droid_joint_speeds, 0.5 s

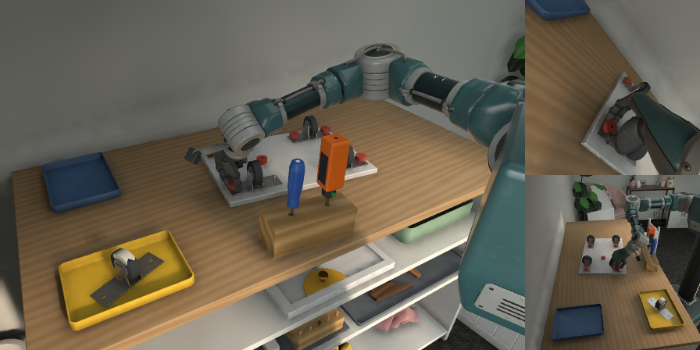R joints 90 29 -104 92 53 -90 92, 609 -119 35, -10 -18 -98, 88 -48 0, 21, tips 12 29 124, 24 64 125, 6 66 125, -10 43 56, -22 42 51. Torso joints 608. Base. Camera 128 501 557, 46 -71 -54, -83 -55 3

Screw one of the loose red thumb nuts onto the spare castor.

[-0.02, -0.06, 0.03, -0.08, 0.04, -0.11, 0.12, 0.94, 0.003, 0.002, 0.000, 0.000, 0.000, 0.000, 0.000, 0.000, 0.000, 0.000, 0.000, 0.000, 0.000, 0.000, 0.000, 0.000, 0.000, 0.000, 0.000]
